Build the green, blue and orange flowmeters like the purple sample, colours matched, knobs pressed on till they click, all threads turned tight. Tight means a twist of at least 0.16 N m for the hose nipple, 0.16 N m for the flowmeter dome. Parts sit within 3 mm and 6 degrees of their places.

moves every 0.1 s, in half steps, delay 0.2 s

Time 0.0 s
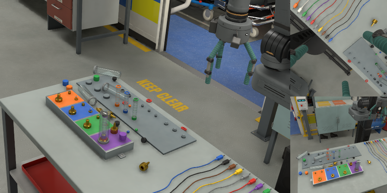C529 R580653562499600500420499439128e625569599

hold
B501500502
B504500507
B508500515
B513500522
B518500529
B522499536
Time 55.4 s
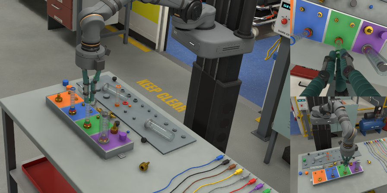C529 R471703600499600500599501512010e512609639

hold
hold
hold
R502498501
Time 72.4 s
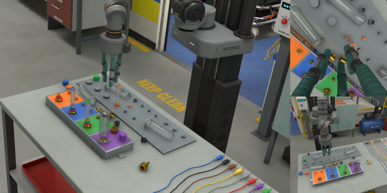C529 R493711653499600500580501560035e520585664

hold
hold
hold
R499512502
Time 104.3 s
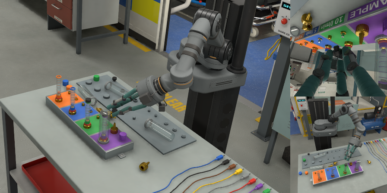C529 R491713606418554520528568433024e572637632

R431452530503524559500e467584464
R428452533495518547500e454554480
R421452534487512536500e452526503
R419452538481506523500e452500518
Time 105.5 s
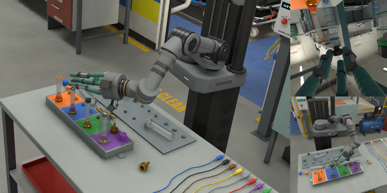C529 R455698622408512538472549417024e553653630

hold
R499508502498500499500
R497516501497500501500
R498520499
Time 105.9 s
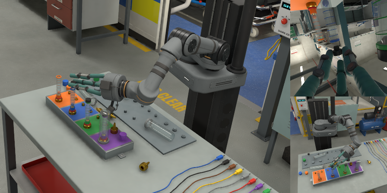C529 R455699622408513538472549417024e553654630

R498518499
R500510500
hold
R500500500498500499500
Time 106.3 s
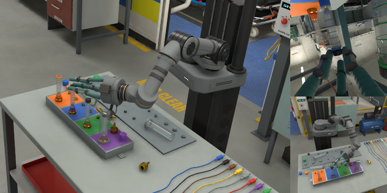C529 R455702622408512538472548417024e552656629

R500500500
R500500500500500500518
hold
hold
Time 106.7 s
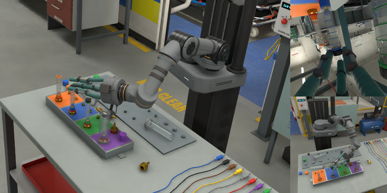C529 R455702622408513538472548417024e552656629

hold
hold
hold
R500500500499500497500
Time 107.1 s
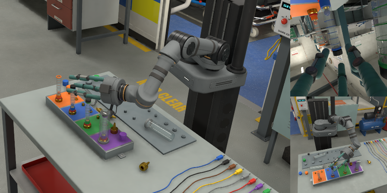C529 R455702622408513538472548417042e552656629

R497500501493500485500
R497500503486500469500
R496498505483500455500
R496498505479500447500
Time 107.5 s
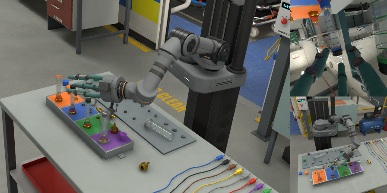C529 R455702622410525537478546414042e552650631

R495500502476500444500
R496502500474500443500
R496502500474500445500
R495504502474500443500
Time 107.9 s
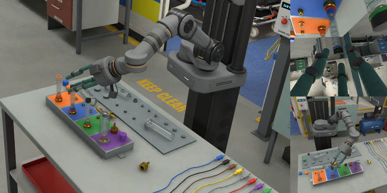C529 R454702622429564530495538407042e546635639

R496506500476500444500
R498506499474500443500
R501506498474500443500
R503506499476498444500
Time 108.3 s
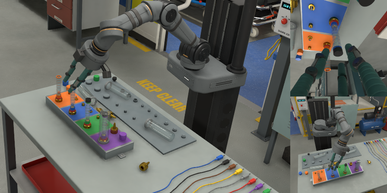C529 R453703622462591516507520402042e528632647

R503504499478498451500
R504504500483500461500
R506502500491500479500
R504502500497500492500
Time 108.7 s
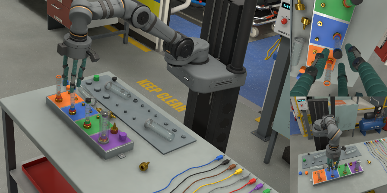C529 R453703622495600501512502401042e504641654

hold
hold
hold
hold
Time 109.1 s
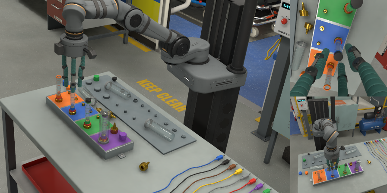C529 R454703622499600500512500401042e502643654

hold
R499502502
hold
hold
hold
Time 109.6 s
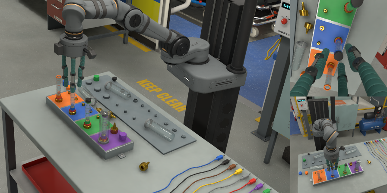C529 R454704622499600500512500401042e502643655

R500498500498500499485
R503498499
hold
hold
hold
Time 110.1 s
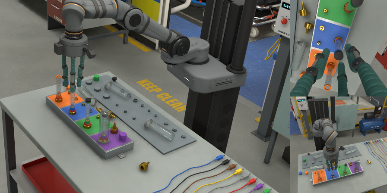C529 R454703622499600499512499401034e502642655

R500500500501500498488
hold
hold
hold
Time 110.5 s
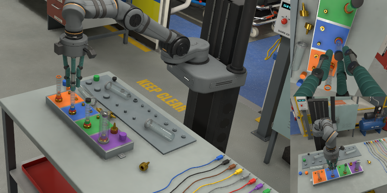C529 R454703622500600499512499401021e501643655

hold
R500502500500500500494
R500504500
R500508500
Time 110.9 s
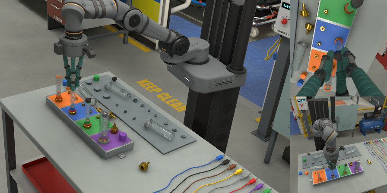C529 R454703622500600499512499401019e502643655

R500512500
R498514499
R498516499
hold
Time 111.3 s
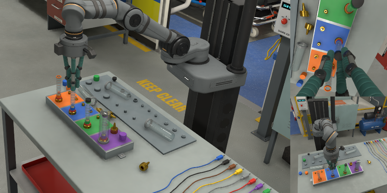C529 R454704622500600499512499401019e502642655

hold
R498516499501500498510
hold
hold
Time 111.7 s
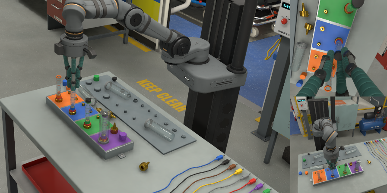C529 R454704622499600499512499401019e502642655

hold
R498510499
R498494499503500499500
R500476500
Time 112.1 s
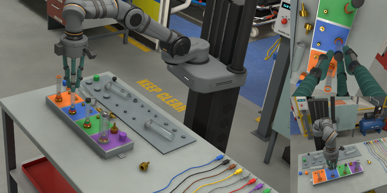C529 R454704622499600499512499401029e502642655

R509460510
R519458522500502500506
R528472538
R534492556500504500500
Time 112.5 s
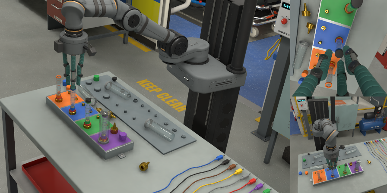C529 R455698624500600500512500401030e503639657

R537514576500506500500
R541532588e567450538
R542542593501504498500e559462537
R542542593503506499500
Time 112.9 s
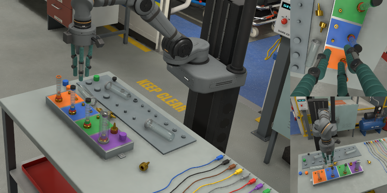C529 R462698638499600499508499400036e517625665

R539540594503506499500
R539542596503506499500
R539542594503506499500
R542540593501506498500
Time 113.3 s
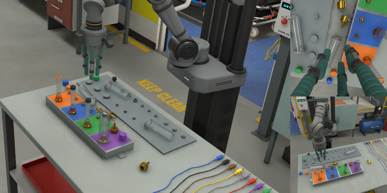C529 R471708658499600499504499400036e528618674

R540540592501504498500
R539540594503504499500
R538540591503506499500
R540540592501506498500
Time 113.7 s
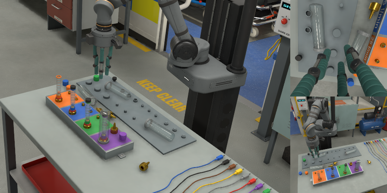C529 R479717679499600499501499400036e532616682

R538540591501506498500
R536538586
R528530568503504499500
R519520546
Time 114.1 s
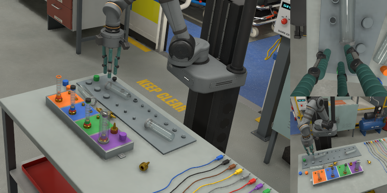C529 R488726700500600499496499400036e532615691

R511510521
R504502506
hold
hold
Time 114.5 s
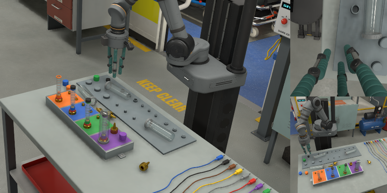C529 R491730709500600500495500400036e531615694

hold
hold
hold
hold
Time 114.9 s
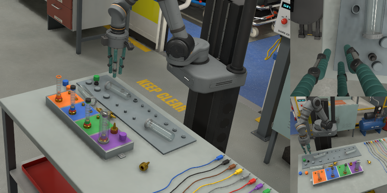C529 R491730709500600500495500400036e531615694

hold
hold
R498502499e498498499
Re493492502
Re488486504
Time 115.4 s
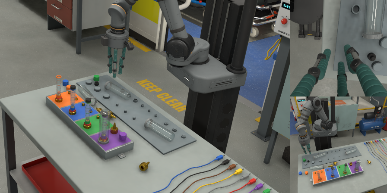C529 R491730709500600500495500400036e531615694

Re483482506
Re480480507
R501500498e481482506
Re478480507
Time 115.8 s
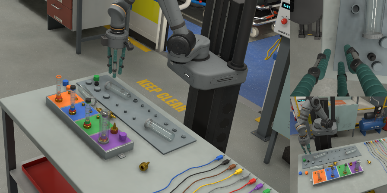C529 R491730709500600500495500400036e527612695

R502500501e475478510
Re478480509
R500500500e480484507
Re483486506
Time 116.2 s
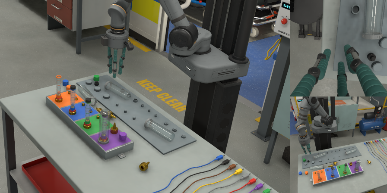C529 R491730708500600500495500400036e522607697

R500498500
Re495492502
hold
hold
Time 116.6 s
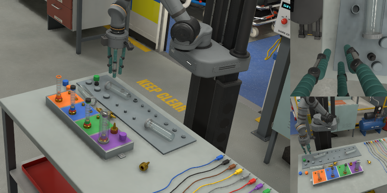C529 R491730709500600500495500400036e519605698

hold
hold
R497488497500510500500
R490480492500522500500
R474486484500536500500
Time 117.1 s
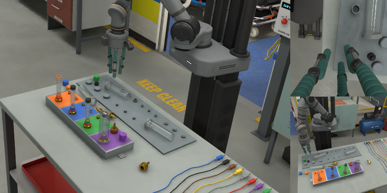C529 R491729708500600500494500400036e520605698

R458498476500548500500
R450506468500554500500
R446510467500558500500
R446510467499558502500
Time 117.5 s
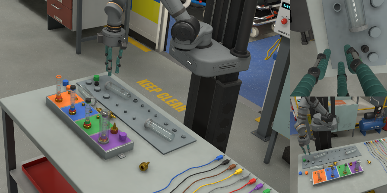C529 R484727704500600500464500407036e517606694

R448510468499558502500
R457508473499548502500
R467506479499536502500
R483502489499520502500
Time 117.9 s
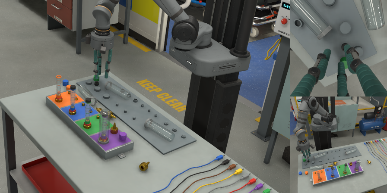C529 R473729697500600500428500431036e510611690

hold
hold
R500500500500498500500
hold
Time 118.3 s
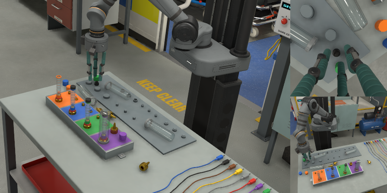C529 R470730694500600500420500441036e509612690

R500508500
R497522501
R497530501
R497532501
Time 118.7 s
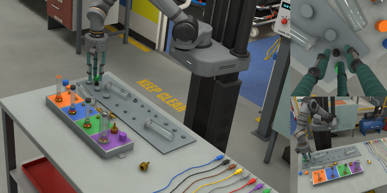C529 R470731694500600500420500440036e508614690

R500526500
R500514500
hold
hold
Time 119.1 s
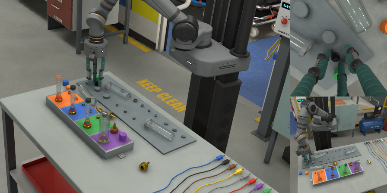C529 R469737695500600500420500440036e505617690

R500500500500500500484
hold
hold
hold
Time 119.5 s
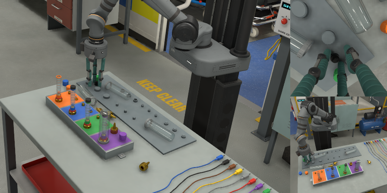C529 R469738695500600500420500440029e505617690

hold
hold
hold
R500500500500500500505
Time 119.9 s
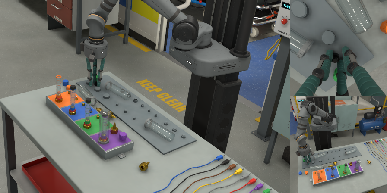C529 R469738695500600500420500440024e505617690

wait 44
R500482500500498500500
R501464503500494500500
R510456512500486500500
R520458520498480499500
R527472530490476503500
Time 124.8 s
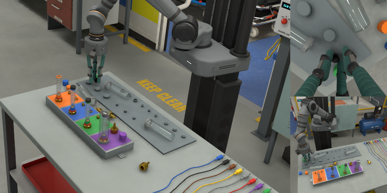C529 R470731696499600500424500436024e508613690

R530490533480476507500
R524498528469480514500
R518500520461486519500e524510573
R516500515453488523500
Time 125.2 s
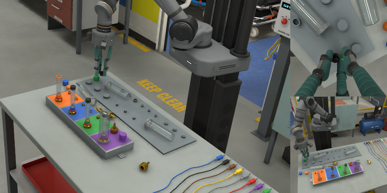C529 R476728702494599486436485425024e514608701

R514498514449486528500
R513498518450486530500
R512498519449488532500
R513500516449490534500
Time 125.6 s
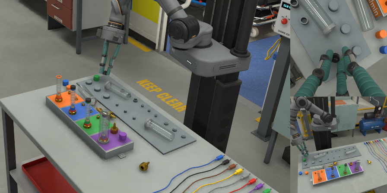C529 R479727706480584450449448431024e517615722

R513502516449490534500
R512506513451490535500
R509512510452492535500
R506520507461494530500
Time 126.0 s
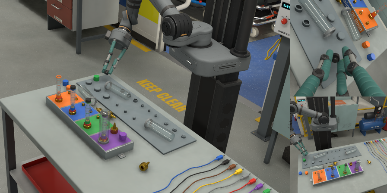C529 R482728709468552421471415456024e517635749

R503524503476496523500
R503520499490498515500
hold
R501502498500500500500
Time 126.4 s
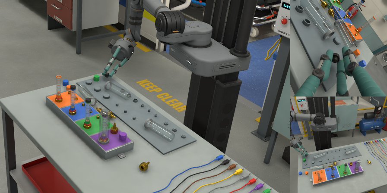C529 R483733711463528411489404474024e517655762

R500500500
hold
hold
R500506500
R500512500
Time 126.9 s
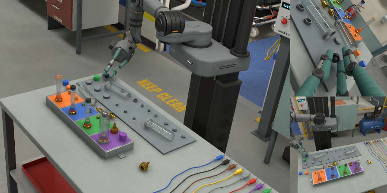C529 R483733710463528411489404475024e517656762

R500514500
R500514500
hold
R500502500500500500512
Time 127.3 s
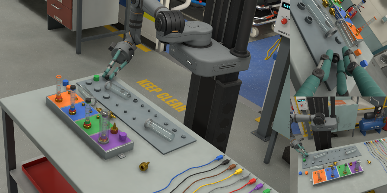C529 R483735710463527411489404475024e517659763

hold
hold
hold
hold
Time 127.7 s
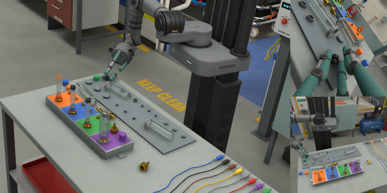C529 R484736710463527411490404475035e517659763

hold
hold
R500486500502500501500
R500472500507498498500
